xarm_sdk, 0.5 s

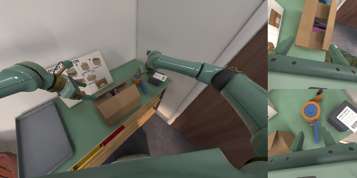R 627 -148 207, 54 9 -84, 23 -97 5, 50. L 434 186 281, 33 -47 -82, -83 -56 -1, 100. Base. Head -7 50. Camera 128 -9 634, 64 -8 -77, -12 -99 0
right.set_servo_cartesian([627.4, -147.8, 207.2, 176.6, -33.2, 15.3])
right.set_gripper_position(386)
left.set_servo_cartesian([434.4, 186.0, 281.0, -179.4, -34.9, -56.1])
left.set_gripper_position(774)
base.move(0.0, 0.0, 0.0)
head.move(-6.9, 50.0)

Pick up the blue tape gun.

right.set_servo_cartesian([672.3, -167.5, 85.8, 179.7, -49.5, 4.5])
left.set_servo_cartesian([434.4, 186.0, 280.9, -179.5, -34.9, -56.2])
base.move(-0.1, -0.1, 0.0)
head.move(-6.8, 50.0)
